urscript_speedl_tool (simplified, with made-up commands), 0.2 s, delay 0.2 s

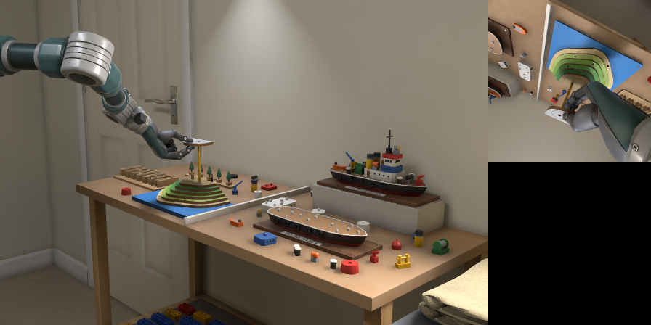R -156 305 1649, 89 4 45, -3 100 -3, 1, tips 15 39 123, 23 55 125, 7 55 125, -10 43 56, -22 42 51. Base. Camera 1279, 0 21 98, 100 0 0

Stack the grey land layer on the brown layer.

speedl(in_tool([-0.003, 0.009, -0.001, -0.03, -0.01, 0.02]), a=5)
rq_move(255)
set_thumb([0.000, 0.000, 0.000])
set_index([0.000, 0.000, 0.000])
set_middle([0.000, 0.000, 0.000])
set_ring([0.000, 0.000, 0.000])
set_little([0.000, 0.000, 0.000])
set_base([0.000, 0.000, 0.00])
